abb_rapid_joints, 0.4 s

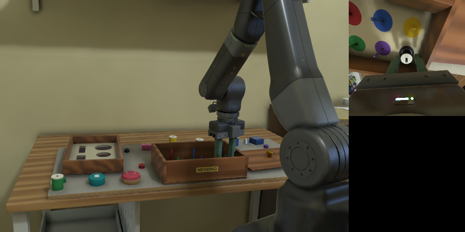R joints 4 34 106 0 40 -4, 445 -91 66, 0 0 -100, 0 -100 0, 42. Torso joints 453. Base. Camera -307 580 421, 82 -52 -22, -53 -85 4
MoveAbsJ [3.8,33.7,106.4,-0.1,39.9,-3.8], vmax, fine, tool0;
g_MoveTo 41.8;
Set_torso [453.0];
Set_base [0.0,0.0,0.0];

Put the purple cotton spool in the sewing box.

MoveAbsJ [6.1,32.1,96.6,-0.1,51.5,-6.1], vmax, fine, tool0;
g_MoveTo 49.8;
Set_base [0.1,0.1,0.0];
